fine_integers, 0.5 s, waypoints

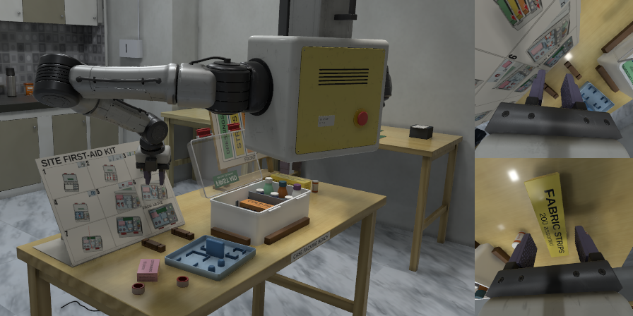R 570 -420 96, 0 0 -100, 24 -97 0, 68. L 423 231 179, 28 -19 -94, -57 -82 0, 30. Base. Camera -896 827 588, 81 -54 -23, -55 -83 3
56981,-41967,9602,-31146,-3856,-35,6768,42306,23137,17921,28594,-9021,5015,3022,0,0,0

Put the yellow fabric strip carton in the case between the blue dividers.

57285,-41741,6058,-31147,-3914,-49,5968,42303,23135,17930,28594,-9023,5015,3022,8,-1,-2
